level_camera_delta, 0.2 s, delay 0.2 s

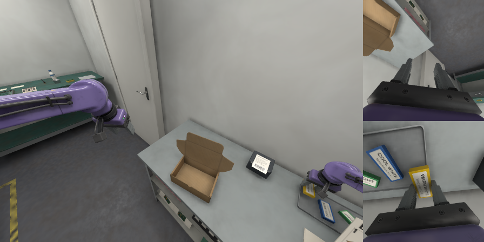R 668 649 300, 17 97 19, -78 1 63, 39. L -236 331 375, 3 93 37, -100 0 8, 57. Base. Camera 715, 0 60 80, 100 0 0

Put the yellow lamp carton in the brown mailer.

R410415556489493500496 L500501501500500500500 B500500500
